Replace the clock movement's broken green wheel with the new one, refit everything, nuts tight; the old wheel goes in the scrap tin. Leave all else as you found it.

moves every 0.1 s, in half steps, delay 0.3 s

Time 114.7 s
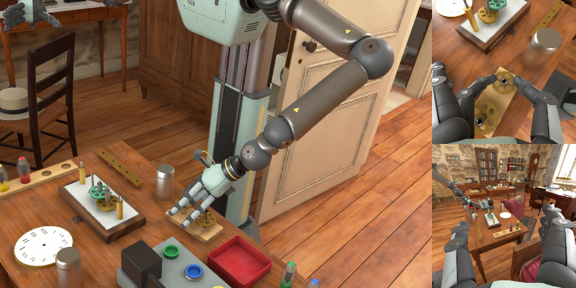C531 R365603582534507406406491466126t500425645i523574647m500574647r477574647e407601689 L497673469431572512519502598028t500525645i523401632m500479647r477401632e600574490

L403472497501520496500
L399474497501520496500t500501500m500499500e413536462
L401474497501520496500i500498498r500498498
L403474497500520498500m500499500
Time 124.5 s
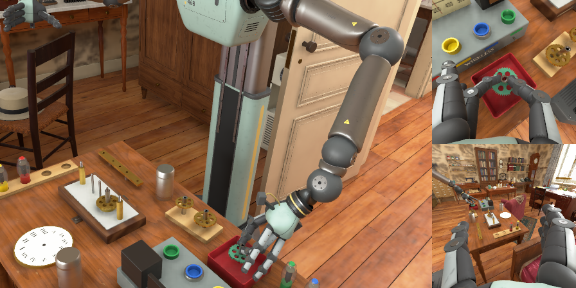C531 R365603582534507406406491466126t500425645i523574647m500574647r477574647e406601689 L534674428434574489487503599007t500514644i523412641m500489647r477421645e605569492

Lt500498500m500504499
Lt500501500m500499500r500499500
Lr500499500
Lt500501499m500499499
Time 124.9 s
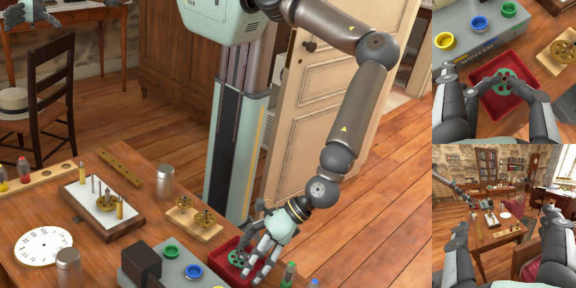C531 R365603582534507406406491466126t500425645i523574647m500574647r477574647e407601689 L534677428434574489487503599007t500514644i523412641m500489647r477422645e604571492

hold
Lt500503500m500497500
Lt500507500i500496497m500492500r500492496
Lt500507500i500491493r500486492
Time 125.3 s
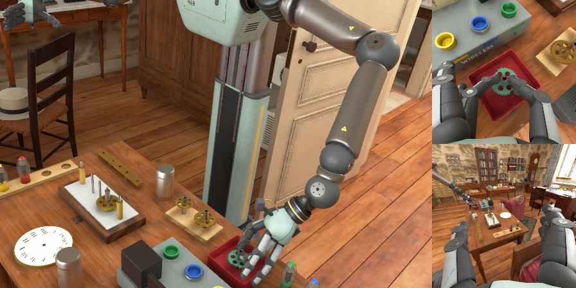C531 R365603582534507406406491466126t500425645i523574647m500574647r477574647e407601689 L534677428434574489487503599011t500516645i523412640m500487647r477421645e604571492

Lt500505500i500489492r500485491
Li500490492r500487491
Li500493495r500489491
Lr500492493
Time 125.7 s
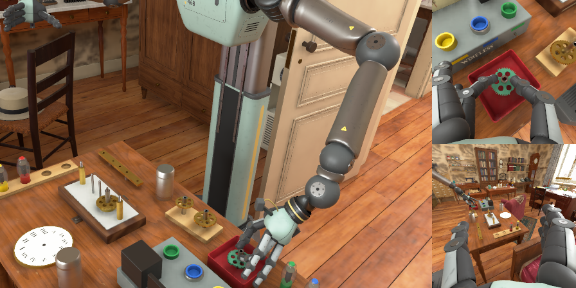C531 R365603582534507406406491466126t500425645i523574647m500574647r477574647e407601689 L534677428434574489487503599023t500521644i523407637m500481646r477412640e604571492

Li500497497r500494495
Li500498498
hold
hold
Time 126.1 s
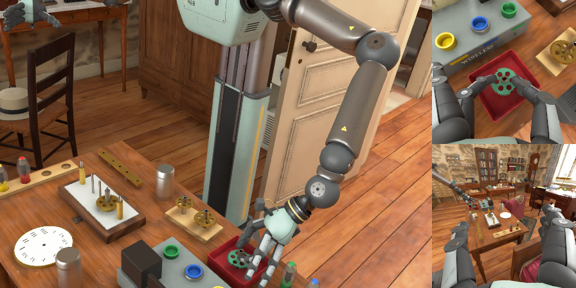C531 R365603582534507406406491466126t500425645i523574647m500574647r477574647e407601689 L534677428434574489487503599026t500523645i523399631m500479647r477400631e604571492

L497478508
L491462519500502500500m500499500
L477462545502510502500
L461474571503516507500t500501500m500498500
L453482584503520509500m500499500
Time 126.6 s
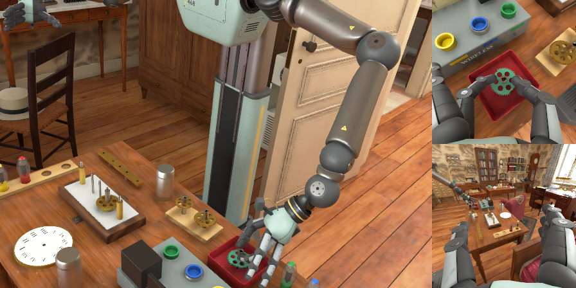C531 R365603582534507406406491466126t500425645i523574647m500574647r477574647e407601689 L533676429434574489487503599026t500523645i523398629m500479647r477397629e604570492

L455484584503522509500t500502500m500499500
L461486573505518509500
L469488558503514509500
L480492541501510506500
